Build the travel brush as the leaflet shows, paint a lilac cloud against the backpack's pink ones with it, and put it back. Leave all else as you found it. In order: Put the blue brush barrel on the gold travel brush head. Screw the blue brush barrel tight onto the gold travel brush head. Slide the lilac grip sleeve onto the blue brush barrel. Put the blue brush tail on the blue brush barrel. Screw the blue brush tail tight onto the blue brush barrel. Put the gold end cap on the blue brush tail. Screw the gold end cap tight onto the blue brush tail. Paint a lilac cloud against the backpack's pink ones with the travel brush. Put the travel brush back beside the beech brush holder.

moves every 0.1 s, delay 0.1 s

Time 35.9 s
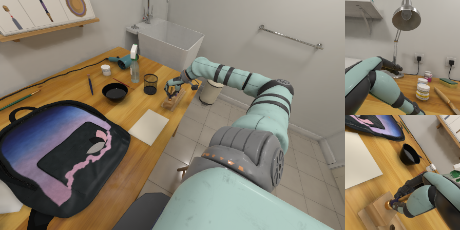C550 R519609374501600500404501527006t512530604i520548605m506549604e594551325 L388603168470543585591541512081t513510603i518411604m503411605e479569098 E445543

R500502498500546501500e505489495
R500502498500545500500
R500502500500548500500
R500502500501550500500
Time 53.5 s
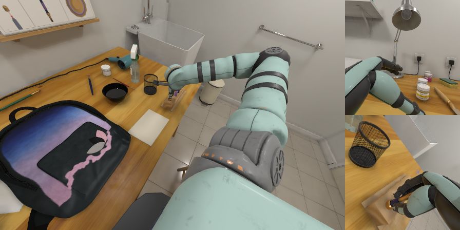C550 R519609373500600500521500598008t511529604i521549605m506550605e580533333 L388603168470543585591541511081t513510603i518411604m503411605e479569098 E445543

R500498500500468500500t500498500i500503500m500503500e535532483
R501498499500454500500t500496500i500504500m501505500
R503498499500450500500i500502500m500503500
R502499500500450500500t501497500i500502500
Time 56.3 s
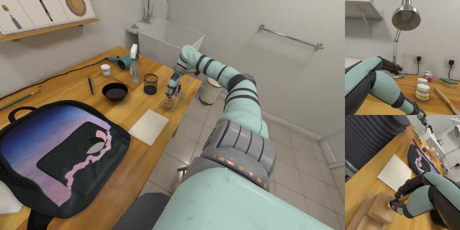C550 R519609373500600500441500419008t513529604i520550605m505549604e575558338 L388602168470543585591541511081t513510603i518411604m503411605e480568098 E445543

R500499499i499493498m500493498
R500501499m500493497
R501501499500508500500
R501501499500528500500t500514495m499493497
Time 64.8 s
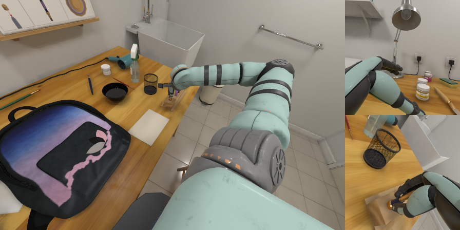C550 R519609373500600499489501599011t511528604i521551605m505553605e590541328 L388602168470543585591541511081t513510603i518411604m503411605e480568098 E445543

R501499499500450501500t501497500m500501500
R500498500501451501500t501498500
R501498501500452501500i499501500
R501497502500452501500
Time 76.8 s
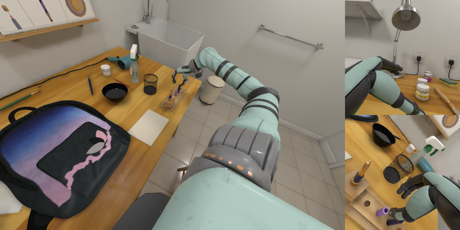C550 R528603392499600499410500543030t513518604i520561605m505560605e591561326 L388603168470543585591541511081t513510603i518411604m503411605e479569098 E445543

hold
hold
R501508498t500499500m500501500
R501519499501501500500
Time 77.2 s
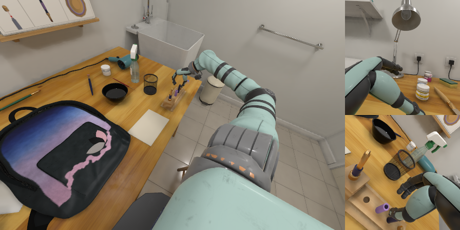C550 R529606395500600500410500543030t513518604i520561605m505560605e591562327 L388603168470543585591541511081t513510603i518411604m503411605e479569098 E445543

R501523499
R501523499
R500519499
R500512499500500500500
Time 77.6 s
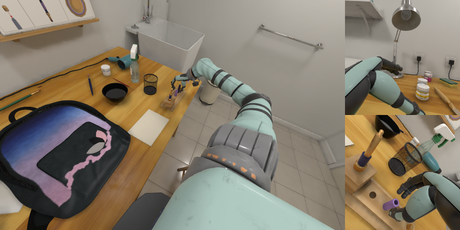C550 R529616394500600500410500543031t513518604i520561605m505561605e590568325 L388603168470543585591541511081t513510603i518411604m503411605e479569098 E445543

R501505499
hold
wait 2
Rt500505500i500496500m500495500
hold
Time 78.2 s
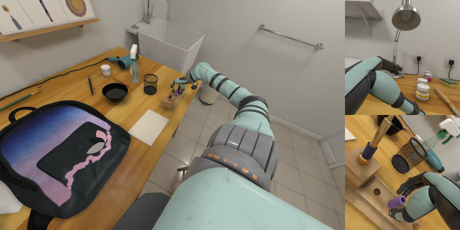C550 R529620395500600500410500543031t513518604i520561605m505561605e589570325 L388603168470543585591541511081t513510603i518411604m503411605e479569098 E445543

Rt500505500m500495500
Rt500504500i500496500m500495500
Rt500504500i500496500m500495500
Rt500504500i500496500m500495500
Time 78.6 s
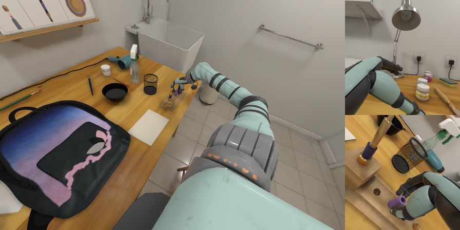C550 R529620395500600500410500543022t513523604i520557605m505556605e589570325 L388603168470543585591541511081t513510603i518411604m503411605e479569098 E445543

Rt500504500i500496500m500495500
Rt500504500i500496500m500495500
Rt500504500i500496500m500498500
Rt500501499i500499500
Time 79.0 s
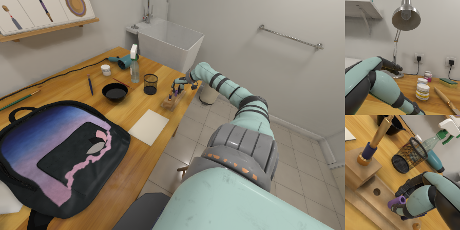C550 R529620395500600500410500543012t513527605i520551605m505550606e589570325 L388603168470543585591541511081t513510603i518411604m503411605e479569098 E445543

Rt500507498i499499499m500496498
Rt501513496i499496499m500493497
Rt501509498i499497499m500495498
Rt500510497i500496499m499494498
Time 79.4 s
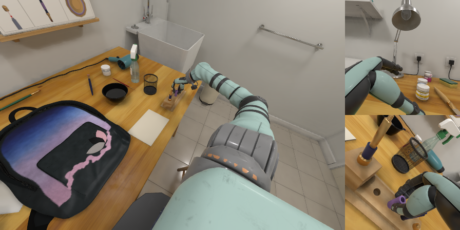C550 R529620395500600500410500543010t513528604i520551605m506550606e589570325 L388603168470543585591541511081t513510603i518411604m503411605e479569098 E445543

Ri499495498m499494497
Rt500510496
Rt500511496
hold
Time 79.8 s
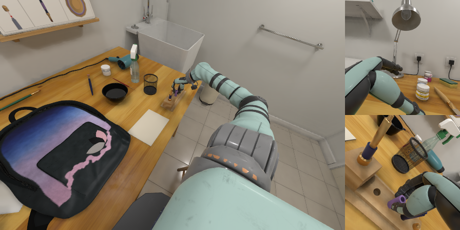C550 R529620395500600500410500543008t513529604i520550605m505549605e589570325 L388603168470543585591541511081t513510603i518411604m503411605e479569098 E445543

R500493499
R500484499
R499473496
R496465489500499500500
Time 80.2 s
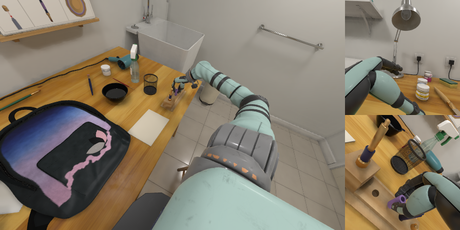C550 R529619394500600500410500543008t514529604i520550605m505549605e590568325 L388603168470543585591541511081t513510603i518411604m503411605e479569098 E445543

R493460484500498500500t500512496i499494498
R492458481500497500500t500513496m500493497
R491457480500496500500t500514495i499493498
R490458480499496500500
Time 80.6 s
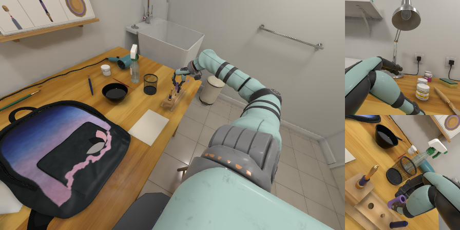C550 R527603390500600501409500542008t514529604i520550605m505549605e594559324 L388603168470543585591541511081t513510603i518411604m503411605e479569098 E445543

R489466477499497500500t499513495
R488480473499497500500
R489492475499497500500
R491501481500498501500
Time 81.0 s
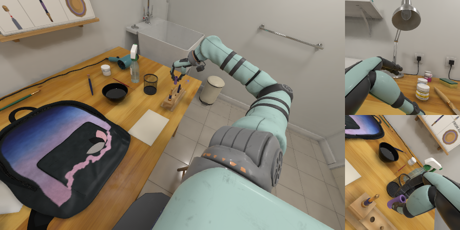C550 R521588379500600500407500536007t513530604i520550605m505549605e596553323 L388603168470543585591541511081t513510603i518411604m503411605e479569098 E445543

R495504489500499501500
R499502495
hold
hold
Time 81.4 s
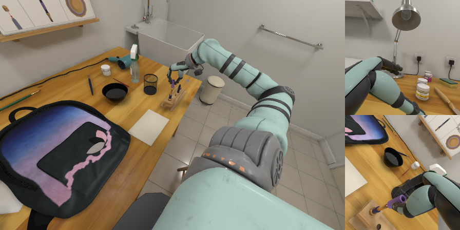C550 R519589373500600501406500535007t513530604i520550605m505549605e597554322 L388603168470543585591541511081t513510603i518411604m503411605e479569098 E445543

R500501500
R500504500499500501500
R501505499
R501505499
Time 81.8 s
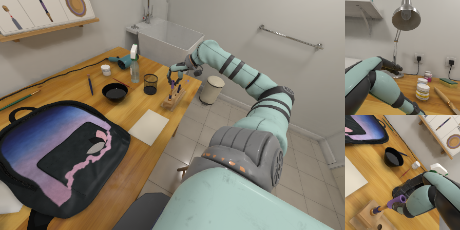C550 R518590373499600499406500535007t513530604i520550605m505549605e597555322 L388603168470543585591541511081t513510603i518411604m503411605e479569098 E445543

R500505500
R500506500500500501500
R501510499
R501514499
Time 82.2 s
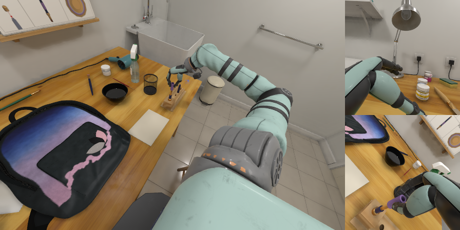C550 R518593373498600499406499535007t513530604i520550605m505549605e597556322 L388603168470543585591541511081t513510603i518411604m503411605e479569098 E445543

R501514499
R501513499
R500510499
R500506500
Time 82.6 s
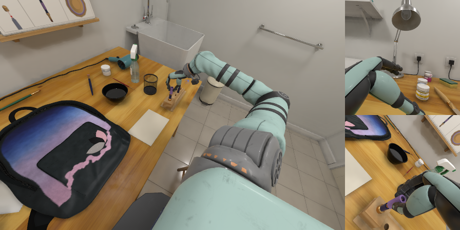C550 R519600373498600499406499535007t513530604i520550605m505549605e597560321 L388603168470543585591541511081t513510603i518411604m503411605e479569098 E445543

R501503500
hold
R501500499
hold
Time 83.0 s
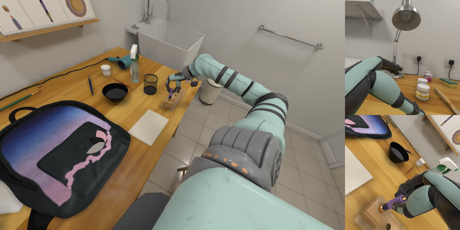C550 R518602374498600499406498535007t513530604i520550605m505549605e597561321 L388603168470543585591541511081t513510603i518411604m503411605e479569098 E445543

Rt499509497i499495498m500495498
R501499500t500503499i500498499m500498499
Rt500499500i500501500m500501500
R501498499t500499500i500502500m500502500
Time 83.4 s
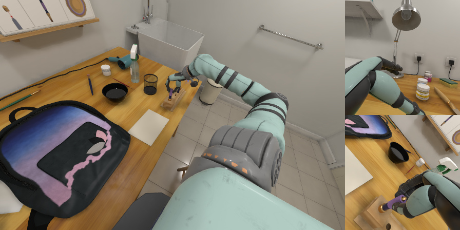C550 R518602374498600499406498535008t513529604i520550605m505549605e597561321 L388603168470543585591541511081t513510603i518411604m503411605e479569098 E445543

R501496499t500499500i500502500m500502500
R500485500500502500500t500498500i500503500m500503500
R501475502500504499500t500494500i500506500m500507500
R508476514500505499500t500491500i500508500m500509500
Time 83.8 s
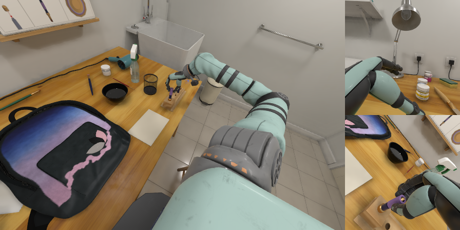C550 R519601373498600499406499535012t513527604i520552605m505551605e597559321 L388603168470543585591541511081t513510603i518411604m503411605e479569098 E445543

R515484529501505499500t500493500i500506500
R520498539501504499500
R521511542501503499500
R520521541
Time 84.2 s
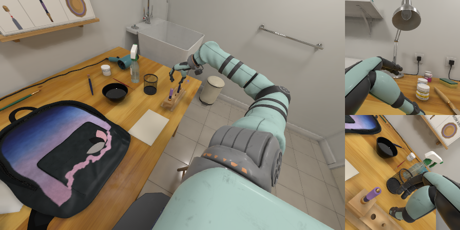C550 R523593383500600500409500542028t513520604i520560605m505560605e595556324 L388603168470543585591541511081t513510603i518411604m503411605e479569098 E445543

R519525537
R515522528
R510516518
R505507509
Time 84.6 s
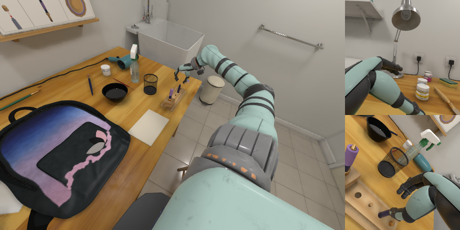C550 R532604401500600499410500543029t513519604i520560605m505560605e588560329 L388603168470543585591541511081t513510603i518411604m503411605e479569098 E445543

R502501502
hold
hold
R500511500t500499500i500501500m500501500
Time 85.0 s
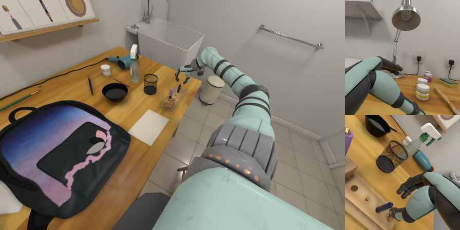C550 R533606403500600500410500543029t513519604i520560605m505560605e586562330 L388603168470543585591541511081t513510603i518411604m503411605e479569098 E445543

R500524500
R501529500
R501530500
R500524499
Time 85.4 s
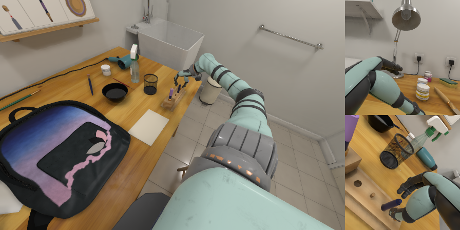C550 R533615404500600500410500543030t513518604i520561605m505561605e585567330 L388603168470543585591541511081t513510603i518411604m503411605e479569098 E445543

R500515499
R501507499
hold
hold
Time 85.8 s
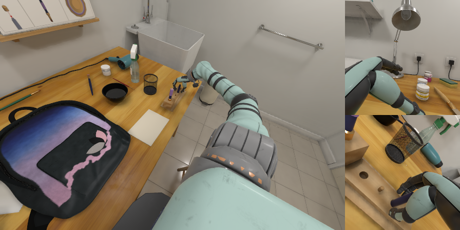C550 R533623404500600500410500543031t513518604i520561605m505561605e583572329 L388602168470543585591541511081t513510603i518411604m503411605e479569098 E445543

R500498499
Rt500502500i500498500m500497500
Rt500504500i500496500m500495500
hold
Rt500503500i500496500m500495500
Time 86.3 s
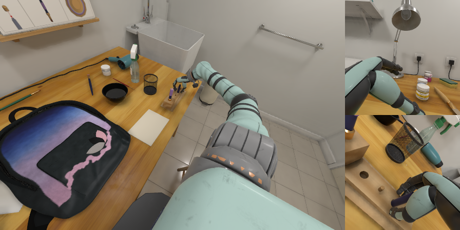C550 R533624404500600500410500543026t513520604i520559605m505558605e583572329 L388603168470543585591541511081t513510603i518411604m503411605e479569098 E445543

Rt500503500i500496500m500495500
Ri500496500m500495500
Rt500503500i500496500m500495500
Rt500503500i500496500m500495500
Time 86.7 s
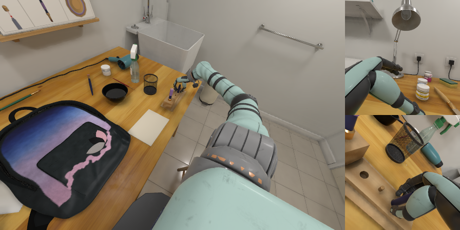C550 R533624404500600500410500543017t513523604i520554605m505552605e583572329 L388603168470543585591541511081t513510603i518411604m503411605e479569098 E445543

Rt500503500i500496500m500496500
Rt500503500i500496500
Rt500503500i500496500
Rt500504500
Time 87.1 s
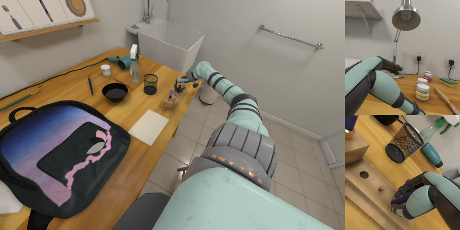C550 R533624404500600500410500543010t513526604i520549605m505549605e583572329 L388603168470543585591541511081t513510603i518411604m503411605e479569098 E445543

Rt500503500i499499500m500498499
Rt500508497i499497498m500494497
Rt501514495i498494497m499492496
hold
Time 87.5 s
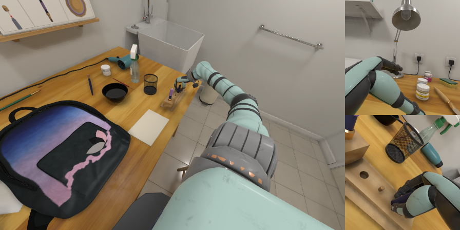C550 R533624404500600500410500543008t513528604i520548605m505547605e583572329 L388603168470543585591541511081t513510603i518411604m503411605e479569098 E445543

Rt501514495i499493498m499492497
hold
hold
hold
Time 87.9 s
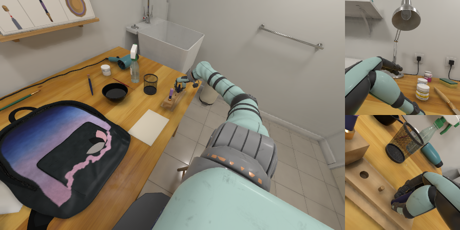C550 R533624404500600500410500543006t514529604i520548605m504546605e583572329 L388603168470543585591541511081t513510603i518411604m503411605e479569098 E445543

hold
hold
R501497499
R500487498
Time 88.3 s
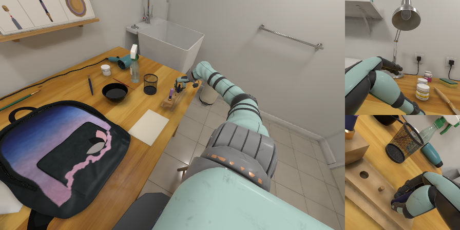C550 R533624404500600500410500543006t514529604i520548605m504546605e583572329 L388603168470543585591541511081t513510603i518411604m503411605e479569098 E445543

R499474496500499500500
R494465487500493500500
R489460477500488501500
R487457471499485501500
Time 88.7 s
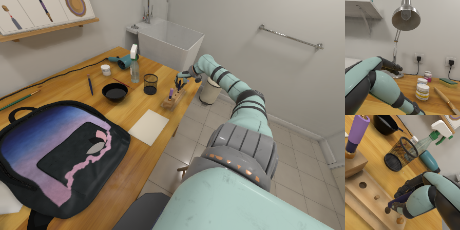C550 R531612400500600501407500537005t514529604i520548605m504546605e586567329 L388602168470543585591541511081t513510603i518411604m503411605e479569098 E445543

R486456469499483500500
R485456469499482500500t499513495i498493497
R484458468499482500500
R484469467499481500500
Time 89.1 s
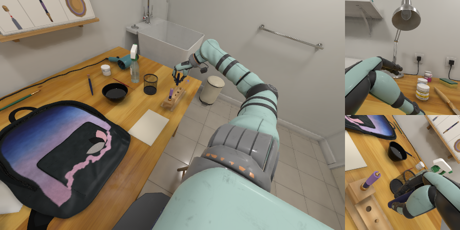C550 R525594387500600501401500513005t513529603i520548605m504546605e590558328 L388603168470543585591541511081t513510603i518411604m503411605e479569098 E445543

R485483467499480500500
R488496474499484500500
R492503483499490501500
R497503491499495501500
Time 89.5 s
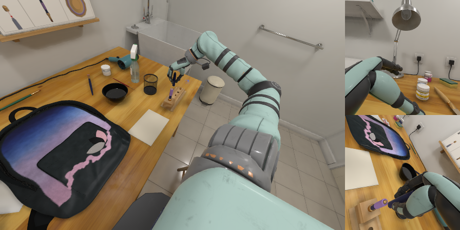C550 R519588376501600501401501489005t513529603i520548605m504546605e590555328 L388603168470543585591541511081t513510603i518411604m503411605e479569098 E445543

R500500497
hold
hold
R501499499500500504500
R502500499500500508500
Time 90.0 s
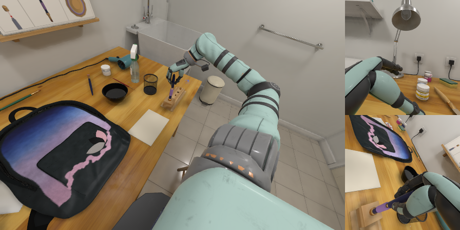C550 R518589373500600500401500485005t513529603i520548605m504546605e590556328 L388603168470543585591541511081t513510603i518411604m503411605e479569098 E445543

R502500499500500506500t499512496i499492497
hold
hold
hold
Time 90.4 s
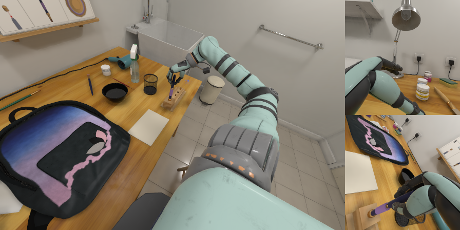C550 R518590373492600500401492485005t513529603i520548605m504546605e591560326 L388603168470543585591541511081t513510603i518411604m503411605e479569098 E445543

R501500498t499508498i498496499m501495498
R501502498501500500500
R501503499
R501503499500503500500i499495498m500495497
